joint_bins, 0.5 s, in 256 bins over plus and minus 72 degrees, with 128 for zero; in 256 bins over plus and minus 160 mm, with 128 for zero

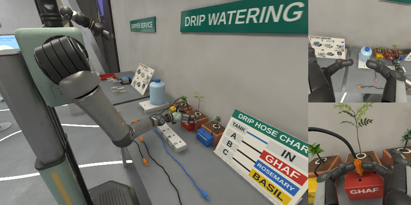R joints 18 2 -51 62 45 -3 117, 700 -45 918, 100 0 -8, -1 -100 -6, 10, tips 0 -17 129, 23 77 145, 0 11 129, -23 79 145. L joints 91 127 -39 142 -64 19 -145, 364 458 1400, 85 -1 -53, 0 -100 2, 28, tips 0 24 129, 23 -102 129, 0 -22 131, -23 -102 129. Torso joints 861. Base. Camera 115 -714 1452, 38 80 -46, 90 -44 -3

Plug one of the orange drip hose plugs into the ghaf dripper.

128 124 131 119 127 136 136 1 128 128 128 128 128 128 128 128 128 128 128 128 128 128 128 128 128 128 128 57 128 128 128 128 128 128 128 128 128 128 128 128 128 128 128 128
